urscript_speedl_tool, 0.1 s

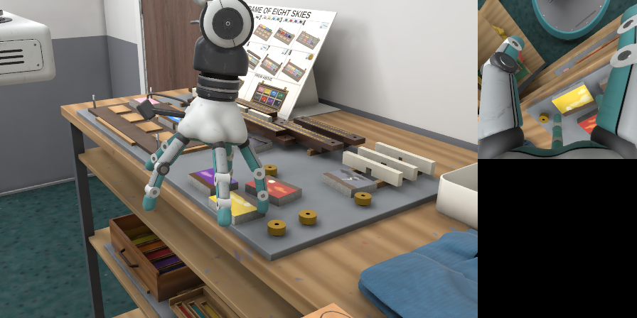R -52 316 676, -14 99 -9, 82 16 54, 158, tips 0 -87 147, 113 -36 129, 51 70 147, -51 71 147, -113 -37 129. Base. Camera 369, 0 36 93, 100 0 0

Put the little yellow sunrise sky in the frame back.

speedl(in_tool([0.010, 0.165, -0.037, -0.46, -0.01, 0.00]), a=5)
rq_move(26)
set_thumb([0.000, 0.038, 0.001])
set_index([0.000, 0.000, 0.000])
set_middle([-0.024, -0.025, 0.001])
set_ring([0.013, -0.033, 0.000])
set_little([0.000, 0.000, 0.000])
set_base([0.000, 0.000, 0.00])
